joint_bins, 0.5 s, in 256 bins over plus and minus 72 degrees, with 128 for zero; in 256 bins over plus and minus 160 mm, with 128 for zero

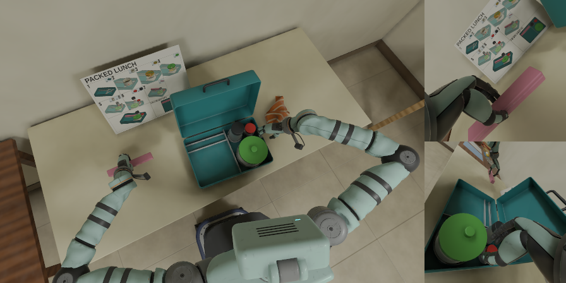R joints 108 96 -98 121 125 -46 -6, 470 -242 942, 0 0 -100, 56 83 0, 28, tips 13 19 105, 18 59 106, 4 59 105. L joints 64 88 -59 115 66 -64 84, 562 339 881, 12 1 -99, -99 -10 -12, 24, tips 13 -19 104, 17 -56 106, 4 -56 105. Torso joints 171. Base. Camera 259 125 1823, 28 -15 -95, -34 -94 5

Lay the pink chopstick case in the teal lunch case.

128 128 128 128 128 128 128 88 128 128 128 128 128 128 128 128 128 138 98 126 139 122 87 163 29 128 128 128 128 128 128 128 128 128 128 128 128 128
